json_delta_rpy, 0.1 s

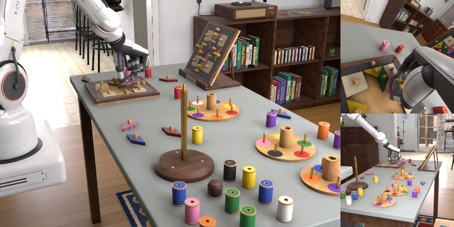R 532 411 793, 4 3 -100, 82 56 5, 0, tips 25 50 154, 26 78 157, 9 64 89, -14 61 79, -31 59 72. Base. Camera 75 -1003 1246, 38 85 -37, 91 -41 -1

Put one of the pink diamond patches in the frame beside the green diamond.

{"arm": {"position": {"x": 1.0, "y": -0.2, "z": -1.1}, "rotation": {"roll": 0.4, "pitch": 0.0, "yaw": 1.0}}}
